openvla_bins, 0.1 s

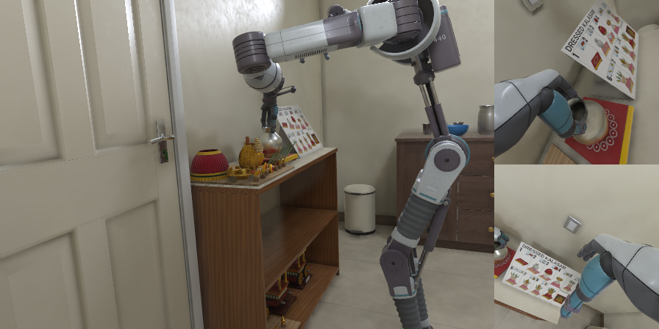R 368 -581 2048, 6 98 16, -88 -2 48, 119, tips 21 -14 152, 30 130 154, 6 130 155. L 113 -175 1828, 3 98 20, 26 19 -95, 49, tips 22 -22 153, 30 -91 155, 6 -93 155. Base. Camera 1119, -6 -98 -16

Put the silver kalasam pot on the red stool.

128 128 128 128 128 128 255 128 128 128 128 128 128 128 128 128 128 130 128 127 127 128 73 128 128 128 128 128 128 128 128 128 128 128 128
